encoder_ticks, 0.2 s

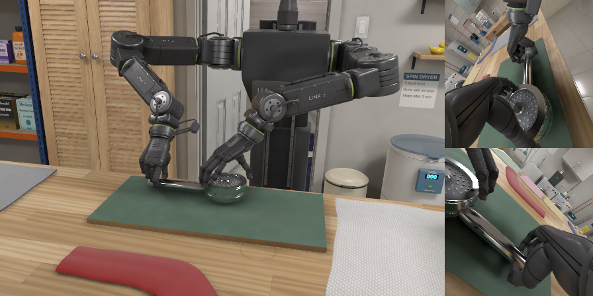R joints 101 61 -123 111 48 -49 74, 538 -277 20, 0 0 -100, 100 -5 0, 12, tips 14 22 91, 15 54 92, 6 38 53, -9 36 47, -18 35 43. L joints 91 10 -103 79 87 -42 8, 543 -110 53, 0 3 -100, -45 89 2, 81, tips 12 17 99, 18 -100 98, 3 -100 98, -11 -98 97, -23 -90 84. Torso joints 697. Camera 1423 20 446, -93 -15 -33, -17 99 2
3201,2741,648,3309,2590,1495,2885,12,14,22,91,15,54,92,6,38,53,-9,36,47,-18,35,43,3078,2156,879,2943,3041,1568,2144,81,12,17,99,18,-100,98,3,-100,98,-11,-98,97,-23,-90,84,697

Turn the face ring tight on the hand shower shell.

3203,2742,648,3309,2592,1495,2884,0,15,38,83,18,37,81,6,38,53,-9,36,47,-18,34,43,3121,2113,830,3024,2744,1444,2788,81,11,21,98,18,-100,97,3,-100,99,-11,-100,96,-24,-97,78,696
